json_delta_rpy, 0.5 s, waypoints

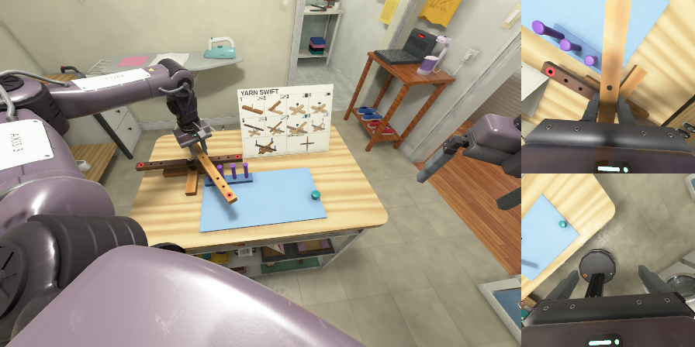R 454 -189 376, 0 0 -100, 0 -100 0, 110. L 455 477 147, 0 0 -100, -89 45 0, 30. Base. Head 28 51. Camera 123 38 642, 56 30 -78, 47 -88 0

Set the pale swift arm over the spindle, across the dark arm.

{"right": {"position": {"x": -0.4, "y": -0.1, "z": 0.0}}, "left": {"position": {"x": 21.3, "y": 87.8, "z": -28.5}, "rotation": {"roll": -0.3, "pitch": -0.1, "yaw": -28.5}, "grip": 0.00}, "base": {"forward": 0.0, "left": -0.1, "turn_left": 0.0}}
